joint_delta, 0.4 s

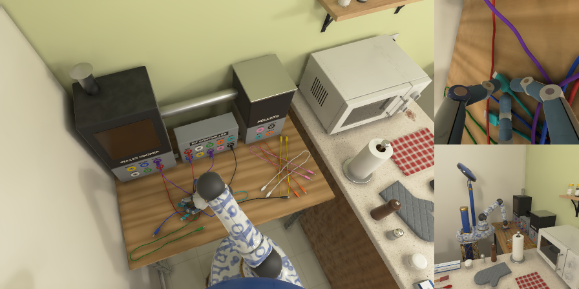R joints -25 52 -20 128 -66 -63 -169, 450 215 16, 24 73 -64, -20 -61 -77, 17, tips 0 -18 147, 15 6 145, -14 6 145. Torso joints 588. Base. Camera 9 180 1335, 47 -15 -87, -32 -95 -1

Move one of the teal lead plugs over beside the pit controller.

R500507503497505500498483t500503500i480494494m519493494 B500500500
